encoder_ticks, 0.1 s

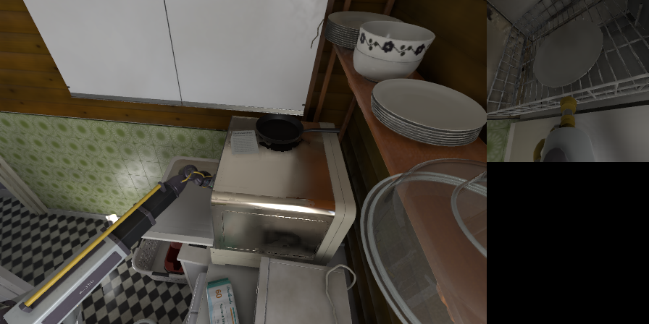R joints -23 94 105 105 -44 -59 -101, 826 210 1145, 75 -33 -58, -56 -77 -29, 40. Torso joints 704. Camera 482 -441 2006, 40 60 -69, 84 -54 2
1782,3121,105,105,1545,1372,898,40,704

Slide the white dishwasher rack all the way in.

1771,3133,101,101,1585,1355,892,40,704
